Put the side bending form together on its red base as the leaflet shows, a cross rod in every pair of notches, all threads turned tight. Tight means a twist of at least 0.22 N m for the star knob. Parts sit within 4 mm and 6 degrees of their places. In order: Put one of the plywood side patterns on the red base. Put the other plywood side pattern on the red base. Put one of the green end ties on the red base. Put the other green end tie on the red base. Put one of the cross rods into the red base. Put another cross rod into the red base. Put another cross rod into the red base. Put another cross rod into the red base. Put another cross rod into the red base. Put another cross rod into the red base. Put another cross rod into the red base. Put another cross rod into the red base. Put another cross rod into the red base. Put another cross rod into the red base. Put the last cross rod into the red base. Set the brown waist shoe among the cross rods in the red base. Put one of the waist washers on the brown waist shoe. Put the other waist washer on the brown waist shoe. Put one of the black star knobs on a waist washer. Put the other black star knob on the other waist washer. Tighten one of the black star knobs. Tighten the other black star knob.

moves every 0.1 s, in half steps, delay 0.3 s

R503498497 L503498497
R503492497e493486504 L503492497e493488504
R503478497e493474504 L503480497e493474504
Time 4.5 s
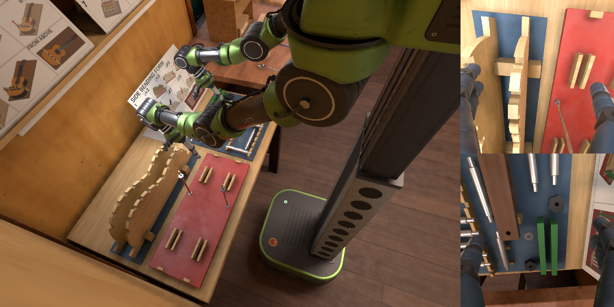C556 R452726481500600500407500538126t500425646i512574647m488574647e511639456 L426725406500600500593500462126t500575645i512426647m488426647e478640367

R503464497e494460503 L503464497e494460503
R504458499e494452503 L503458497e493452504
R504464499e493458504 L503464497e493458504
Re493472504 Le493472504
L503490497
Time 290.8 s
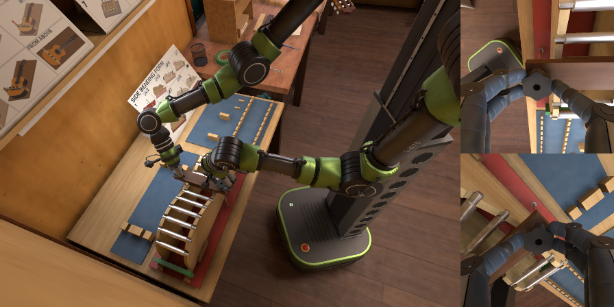C556 R431707372498600506461494592027t500477644i512521646m488522646e506632414 L472707356505600496420506560028t500524644i512479646m488480646e568658332

R503496500499646501500t500517494i500487496m500485495 L506496503503648500500
R503496500497644503500t500515495i500489497m500487496 L506496503503646497500t500484494i500513496m500512496
R503496500498614504500t500506498i500495498m500495498 L506496503503614497500t500493498i500506498m500505498
R504496499498574504500t500499500i500501500m500501500 L506496503501574499500t500501500i500499500m500499500
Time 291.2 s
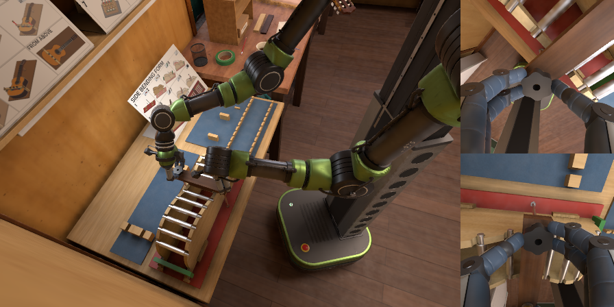C556 R431707372503600506536493593027t500477644i512521646m488521646e517641417 L472707356500600493485507599027t500523644i512479646m488480645e559655332

R504496499500534503500t500498500i500502500m500502500 L504496502501534499500t500502500i500499500m500499500
R503496497501506501500t500497500i500503500m500503500 L504496502500506500500t500504500i500498500m500498500
R504496499500462500500t500497500i500503500m500503500 L501498501500462500500
R504498499500416500500 L499498501500414500500t500501500
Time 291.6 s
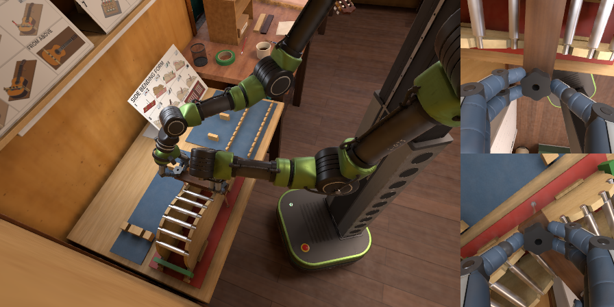C556 R431707372505600503582495558029t500475644i512522646m488523646e522644416 L472707356498600495542506591030t500524644i512477646m488477646e553653333

R503498500500378500500t500500499 L500498500500378500500
R503498500499360501500t500500501i500502500m500502500 L500498500500360500500
R501496499499352501500t500499501i500503500m500502500 L501498501501354501500t500500501i500499500m500498500
R501496499497350500500t500500501i500498500m500498500 L501498501501352501500i500501501m500501501
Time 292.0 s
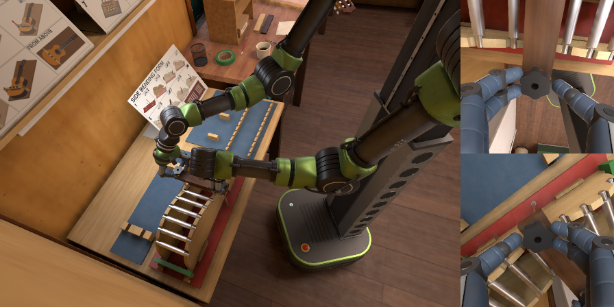C556 R431706372504600504566494574035t500472645i512525646m488526646e520643417 L472707356499600494521506598034t500527644i512475646m488476646e556654332

R501496499497350500500t500504500i500496500m500495500 L500498500501350504500t500503502i500504501m500503501
R504496499496354498500 L499498501501354504500t500502501
R506496497496390498500t500504500i500496500m500495500 L499498501501390504500t500499500i500501500m500501500
R506494497497440497500t500504499i500498500m500498499 L500496503501442504500t500488497i500507498m500507498
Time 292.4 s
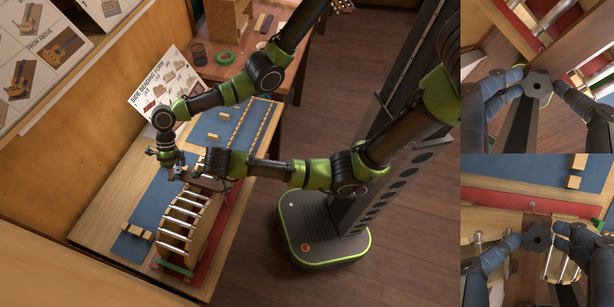C556 R431707372499600507493493600036t500472645i512526646m488526646e509635415 L472707356505600495445507583035t500527645i512475646m488475646e566657332

R504496499499512499500t500512496i500492498m500491497 L500496503500512503500t500479493i500513495m500514495
R503496500500574500500t500518493i500486495m500486495 L503498503499574501500t500477491i500517494m500517494
R503496500500616500500t500513496i500490497m500489497 L506498503500616500500t500481493i500515495m500514495
R501496501499636501500t500513496i500490497m500488497 L506496503501636501500t500482494
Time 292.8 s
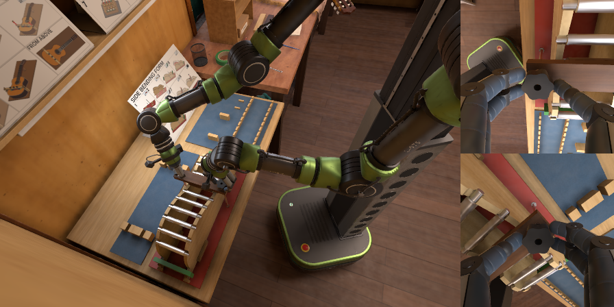C556 R431707372497600504442495582030t500475645i512523646m488523647e501626413 L472707356505600498410506542029t500525645i512478647m488479646e570658333

R501496501499644501500i500489497 L506496503503644500500t500483494m500513496
R503496500499646501500t500516495i500488497m500487496 L506496503503646500500
R503496500499646501500t500517494i500487496m500486495 L506496503503648500500t500484495i500514496m500512496
R503496500499644501500t500515495i500489497m500488496 L504496502503644500500t500486496i500512497m500511497
